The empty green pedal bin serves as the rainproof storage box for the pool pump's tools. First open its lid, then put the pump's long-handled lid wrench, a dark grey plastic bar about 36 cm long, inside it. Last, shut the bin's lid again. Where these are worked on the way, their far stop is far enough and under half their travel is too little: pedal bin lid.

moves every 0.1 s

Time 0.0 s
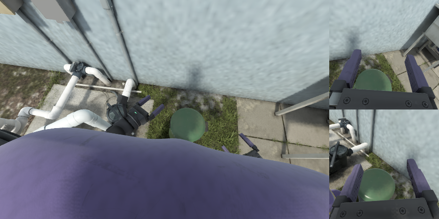C569 R561618268448514584579471554068e559572198 L491609304569511572571469437068e431577228

R499499499 L499499499
R500501499 L499501499
R500504499e498505501 L500504499e502505499
R499507499e496510501 L500508500e503509499
R499511500e496514501 L499511500e502513499
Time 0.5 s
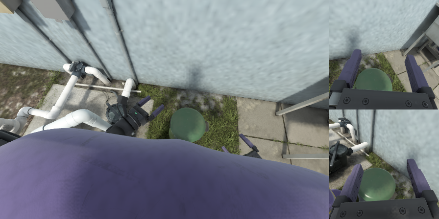C569 R561618268448514584579471554068e558572197 L491609303569512572571469437068e432577227

R500515500e497517501 L499515499e502516498
R500518499e497520501 L500518499e502519498
R499522499e497522503 L500521499e503521499
R499525499e497524505 L499525499e505522499
R500525499e498523505 L499526499e505522499
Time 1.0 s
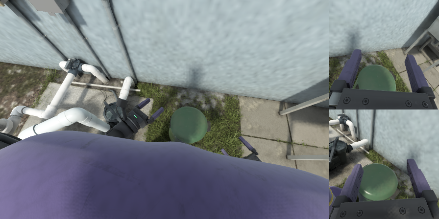C569 R561619265448514584579471554068e556572197 L490611301569511572571469437068e434576224

R500523500e498522504 L500523500e504521500
R499520500e498521502 L500520500e502520500
R499519499e498520501 L499519499e501520499
R500520499e499520501 L499520499e502520499
R500521499e499521502 L500521499e502520500
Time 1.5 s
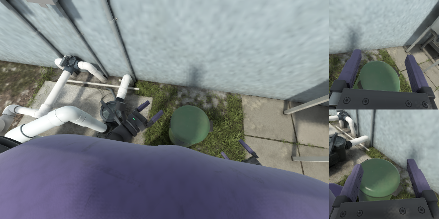C569 R560619262448514584579471554068e555572196 L490611298569511572571469437068e435576221

R500521499499500500500e498521502 L500521499e502520500
R499519500e498520502 L500520499499500500500e502520500
R499518500e499519502 L499518499e501519500
R500518499e499519502 L499518499e501519500
R500520499e499520503 L499520500e503520500
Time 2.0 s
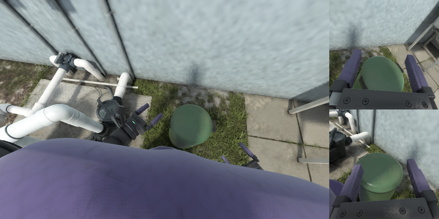C569 R560619259448515584579471554068e553572194 L490610295569512572571469437068e435575218

R499520499e499520503 L500520500e503520500
R499519499e499519502 L500519499e501519500
R500520499e500520503 L500520499e502519500
R500520500e499520503 L500520499e502519500
R500520500e499520503 L499520499e502519500
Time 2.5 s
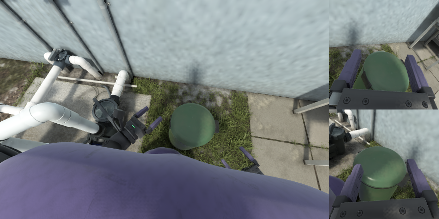C569 R559619256448515584579472554068e552571192 L489610291569512572571469437068e436574214

R499519500e499519502 L499519500e502519500
R499519499e499519502 L499519500e502519501
R500519499e499520503 L500520499e503519501
R500519500e499520504 L500520499e503519500
R500519500e499519503 L500519500e502519500
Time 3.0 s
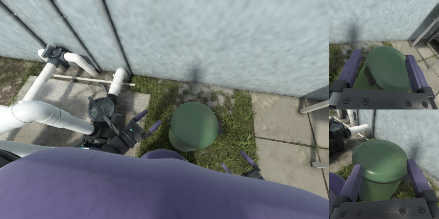C569 R559618252448515584579471554068e551571189 L489610288569512572571469437068e437573211

R500520499e499520503 L499519500e502519500
R499520499e499520503 L499519499e503519500
R499520500e499520503 L500520499e503519500
R500520500e499520504 L500520500e504520501
R500519500e499520504 L500519500e504519501
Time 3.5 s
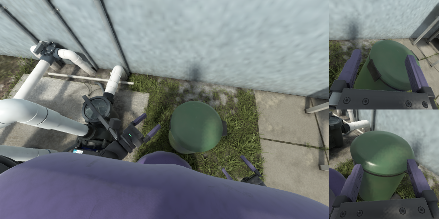C569 R558618248448515584579471554068e550570187 L488609284569512572571469437068e438572206

R500518500501500500500e499519503 L499518499501500500500e503518500
R500515500e498518501 L499515499e501517500
R500511500e497515500 L500511500e500515500
R499508499e498510500 L500508500e502510500
R499504499e499505501
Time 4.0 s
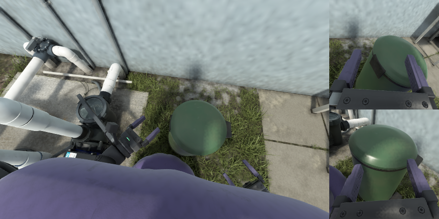C569 R558615245448514584579471554068e548569184 L487606281569512572571469437068e438570202

hold
R500500500
hold
hold
R503503503502498494474
R507505508504496488500
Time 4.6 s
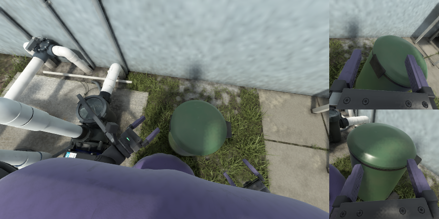C569 R559616246447516583576465555067e549570185 L487606281569512572571469437068e438571203

R512508514506494482500
R515511517507493476500
R518513519508492472500
R519514521509491471500
R520514522509490470500
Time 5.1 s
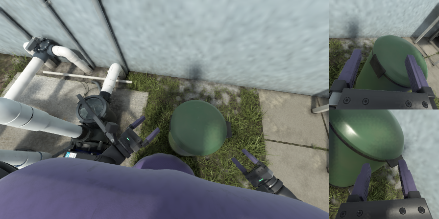C569 R568623257445529579541427555042e556574194 L487606281569512572571469437068e438571202

R520513521509491470500
R519512520508492473500
R516511517507492476500
R512508513505494481500
R508504508503497487500
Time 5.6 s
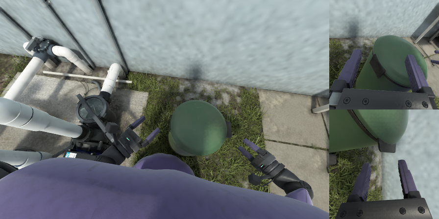C569 R577629266450542576497412547042e562577204 L487606280569512572571469437068e438570202

R504502504502499494500
hold
R499499500500500500500
hold
hold
R500500499
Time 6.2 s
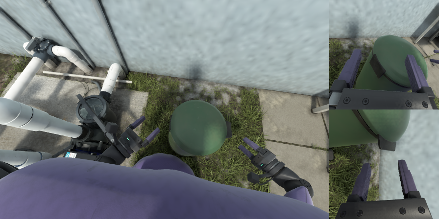C569 R577629267451542576494411546042e562577205 L487607280569512572571469437068e438570202

hold
R497501504
R492504511502499499500
R488509517 L497501500500499499480
R485512522501500499500 L492503501498498499500
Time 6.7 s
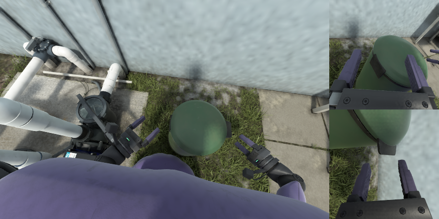C569 R574632272451541576493410544042e561579208 L487607281568511572571469437063e439571202

R485511521501500499484 L487505501495497499500
R489508516 L482507501493495498500
R493499510502497498500 L478510502491494497500
R496487504505493496500 L474512502490493497500
R497477501506489495500 L471513503489492497500
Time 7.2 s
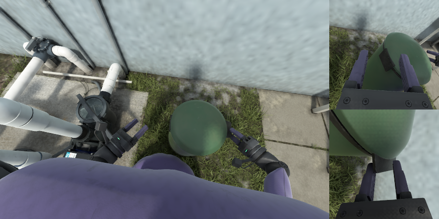C569 R569633279448540576488409539026e560581213 L476612281562519576575458450048e435569202

R497471501507486494500 L470514504488491498500
R495468502506485493500 L470515504486491498500
R493467502505485493500 L470515504486491499500
R491467502504484493500 L470516504486490500500
R489466502502484492500 L471516505485489500500
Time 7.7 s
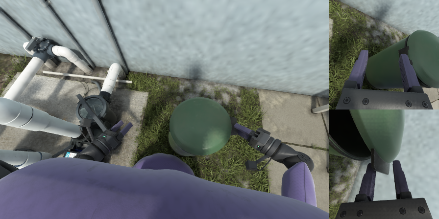C569 R566616280433541563467409524026e565577209 L460620284549537578580445476048e428566205

R486466502501485491500 L472516505485489501500
R483466502500485491500 L473516504485489503500
R480465503498485491500 L475516504485489504500
R477465504497486491500 L477515503485489505500
R474465504496487490500 L478514502486489506500
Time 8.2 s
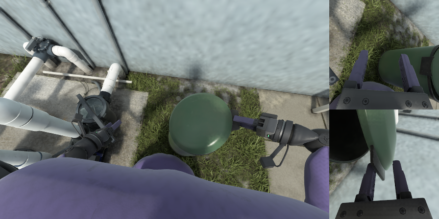C569 R556597282427555541445418514026e574572209 L446629286531562573584447509048e417562213

R471465505496488489500 L480513501487489506500
R467467507496489488500 L481513500487488507500
R463469507496490488500 L482512500488488508500
R461472507497492488500 L484511499489488509500
R459475508498494488500 L485510497489488510500
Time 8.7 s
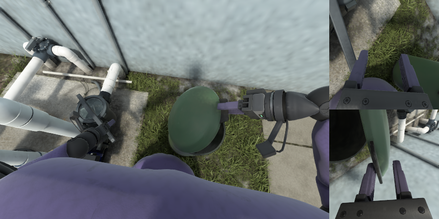C569 R537580285437574522425434507026e582567225 L435636286506580560585464539048e411560223

R456478510500495488500 L486508496489488510500
R454481511503495489500 L486508496490488510500
R453485511506495490500 L487507495491489510500
R453490512509494490500e469496549 L490506495493490509500e510513503
R456494511511494492500e471494539 L492505495494491508500
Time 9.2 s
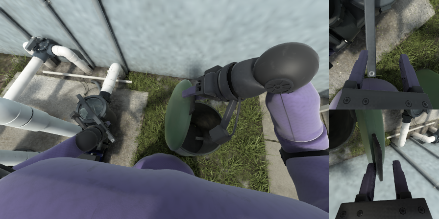C569 R513572291453585523412453496026e571566255 L428641284479588543578488561048e413564227

R464497510510494494500 L493503496495492507500
R474499508509494496500 L495502497496495505500
R482500505507495498500 L497501498498496504500
R489499502504497499500 L499500499499498502500
R496499500502499500500 L500499499
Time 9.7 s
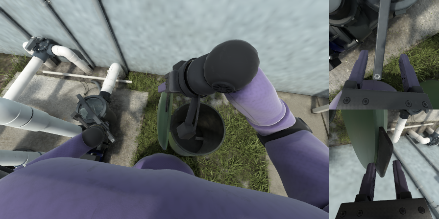C569 R500572294457585531410461482026e561565263 L426642283468588535573499569048e416567228

L500499499
hold
R500499500
hold
hold
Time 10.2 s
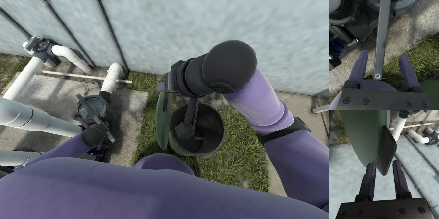C569 R499572294457585532410461482026e561565263 L426643283468588535573499569048e416567228

hold
hold
R501499498 L500498499
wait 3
L496507502500500501497
L491517505500500501497
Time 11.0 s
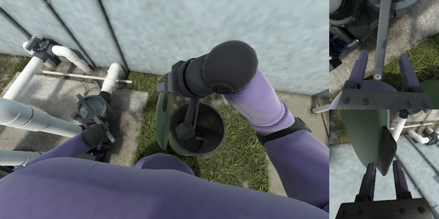C569 R499571294457585532410461482026e561565263 L425644283468588534573500569048e417568229

L488527509
L487533510
L489530510
L493523508
L496515505
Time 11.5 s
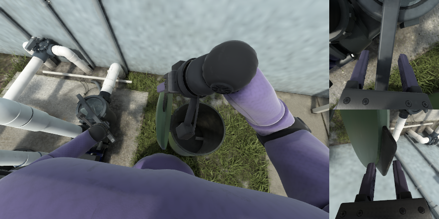C569 R499571294457585532410461482026e562565263 L419660288468588534573500569045e425575236

L497509502
hold
L500500500
hold
L500499499500500500460
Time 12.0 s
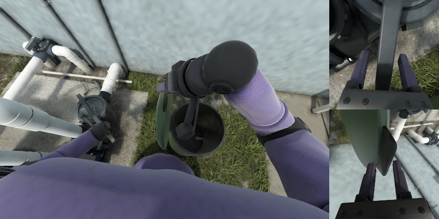C569 R499571294457585532410461482026e561565263 L418662289468588535573500569045e427577238

L500499499500500500460
L500499500501500500460
L500499500501500500466
L500499499500500500500
hold
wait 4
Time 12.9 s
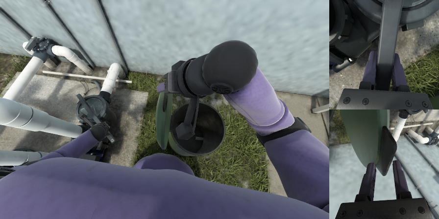C569 R499572294457585532410461482026e561565263 L418663289468588535573500568021e427576238

R504493497500500500518e506493503 L500490500
R507486494e511486506 L500480500
R507483494501499500500e512483508 L501469501
R503483497503497500500e510483508 L503462503501500499500
R490487503506494501500e499488510 L507458510500500495500
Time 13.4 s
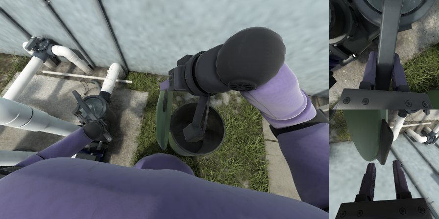C569 R502565292457584532410462479026e566558267 L419650290469588535573499569021e418570235

R477491508510490500500 L512455516500501492500
R470494510512489498500 L515455519500501491500
R467494508512489497500 L517456520500500490500
R467493505512489495500 L518456520500500491500
R468493501513490494500 L519455520500499492500e494488514
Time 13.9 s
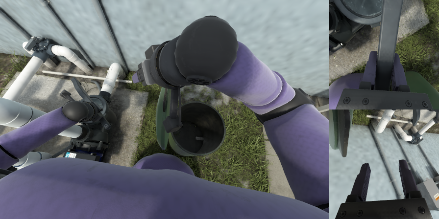C569 R486561297453579540415473455044e555554274 L427626299484593533572487569021e408558240

R470494497513491492500 L519454518500499493500e496491514
R473496494513491491500 L519453516500499493500e497491515
R476498493512491491500 L519454514500499494500
R480499492512492491500 L519455513499498495500
R484502492513491492500 L518457512499498496500
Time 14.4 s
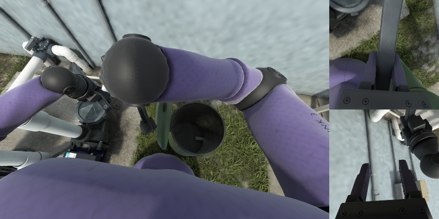C569 R472560294459575551422499438044e540548280 L437602308495595531567481571021e407552248

R486505492513490493500 L518459511500499496500
R488507494512490495500 L517463509500499496500
R491507496511491496500 L516468507500499497500
R494506497508493497500 L512476505500499498500
R496504497506495498500 L508483504500499498500
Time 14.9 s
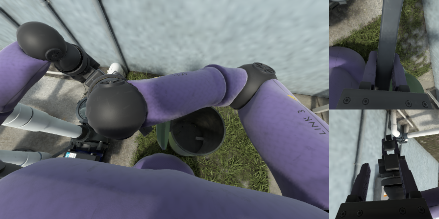C569 R465564292456568560434521428044e537547280 L446584313500596529564477573021e410553258

R499502498503497499500 L504491502
L502497500501500500500
hold
hold
R495507506501500501500
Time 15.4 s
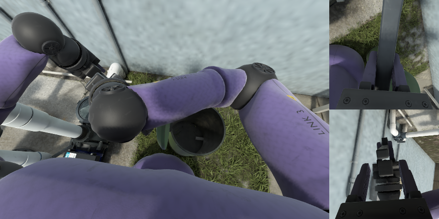C569 R465565292456566560436524427044e537547280 L447582313502596529564476573021e411553259

R490515513
R489518515
R490517515
R492512511
R495507507
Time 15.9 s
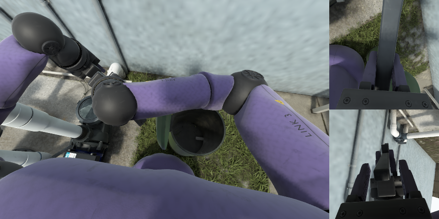C569 R459573299455566561436524427044e535550278 L447582313502596529564476573021e411553259

hold
hold
L500499499501500501500
R500500499500500500460
R500500499500500500460
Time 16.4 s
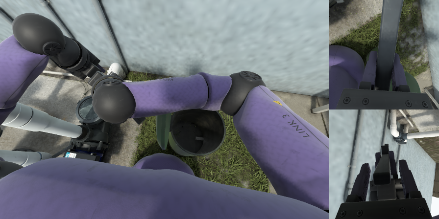C569 R459574300455566561436524427044e535550278 L447582313501595530564476573021e411553259

R501499499500500500460
R501499499501500500462
L500498499
hold
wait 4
L501499499499499500523
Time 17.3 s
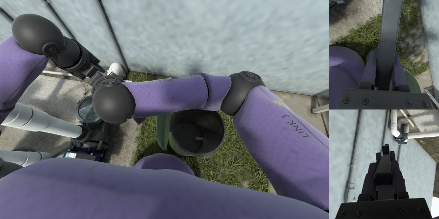C569 R459574300455565561436524427020e535550278 L447582313501595530564476573021e410553259

hold
hold
L500498499500500500500
L500499499
hold
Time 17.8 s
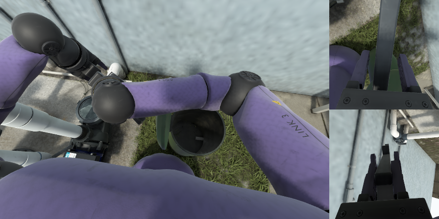C569 R459574300455566561436524427020e534550278 L447582313501595530564476573044e411553259

L498494499
R501499500500500501500 L493485501
L486477503501499501500
R500498499 L478470505502499502500e490478500
R503495498 L469470506504499504500e486472494
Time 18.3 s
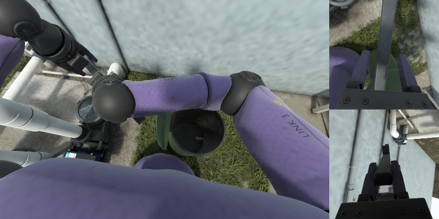C569 R459575300455566560436524427020e535550278 L441573315500595531564476573044e407546259

R510491496499501500500 L462476507506498507500
R518485494497502499500e512491505 L464484507507497508500
R525481492496502498500 L473489504506497506500
R532476492495503497500 L484493501503499504500
R539474493494503497500 L494496499501500502500
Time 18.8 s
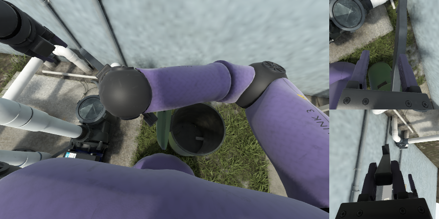C569 R470566297460573556435521427020e541545280 L425565319489591539564476573044e402535253

R544475496494503496500
R547479499495504496500
R549483501496504496500
R551486503496504496500
R552490504496504495500e542490485
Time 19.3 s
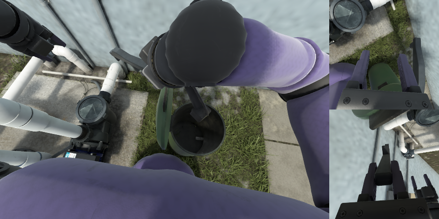C569 R495556297470582549432518429020e560539278 L425564319488591540564476573044e402535253

R553493505496503495500e542491480
R553496504496503495500e541495475
R553498501496503496500e538496471
R553500497494503496500
R553501492492503495500
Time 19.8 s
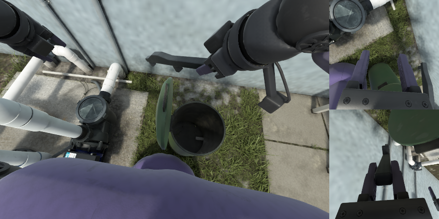C569 R524555299480589540431516430020e582536264 L425564319488591540564476573044e402535253

R551501485491502496500
R549501478490502497500
R545501471488502497500
R539500466487502497500
R532500465488501497500
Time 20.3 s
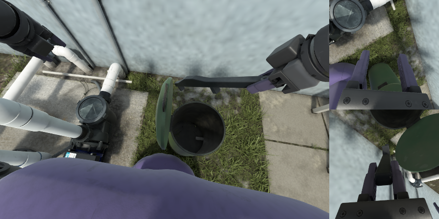C569 R549556286487597520430505429020e595531244 L424564319488591540564476573044e402535253

R525499468490501498500
R518498474492501499500
R513498481494501500500
R508499489496501500500
R503499495
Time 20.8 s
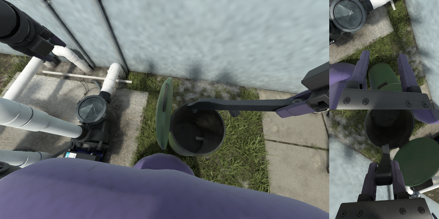C569 R558556274489599505429496430020e598528232 L424564319488591540564477573044e402535253

hold
hold
R500509500500501500500
R499520500498502500500
R498531500496503500500
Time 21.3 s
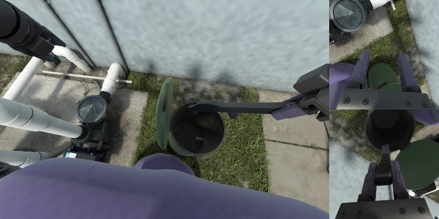C569 R558560274490599504428495431020e598529232 L424564319488591540564477573044e402535253

R498540500496505499500
R497547498496506499500
R495551496497506499500
R494552495498506499500
R493551493499506500500
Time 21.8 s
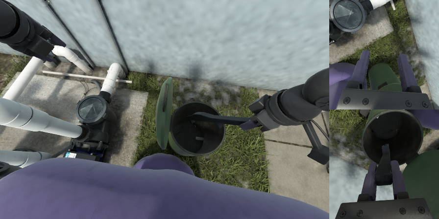C569 R556587274493600499420494440020e597537233 L424564319488591540564477573044e402535253

R491551492501506500500e495519502
R490551491502505500500e493520503
R490551490503505500500
R490551490504506500500
R489550490504506501500
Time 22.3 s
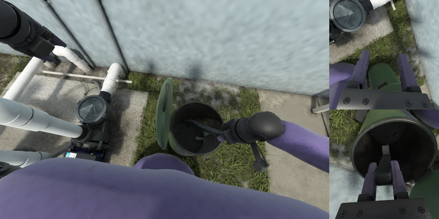C569 R551616270494600505414498449020e593549232 L424565319488591539564477573044e402535253

R489550491505505501500
R490548492505505501500
R492545493504505501500
R494536495503503501500
R496527496502502501500
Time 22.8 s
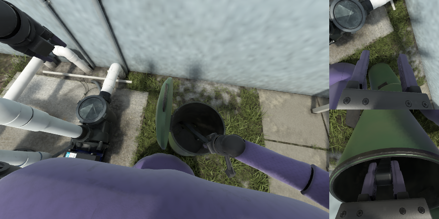C569 R546642266494599513410500457020e585563230 L424565319488591539564477573044e402535253

R498518498502502500500
R499511499501501500512
R499505500
R500501500
hold
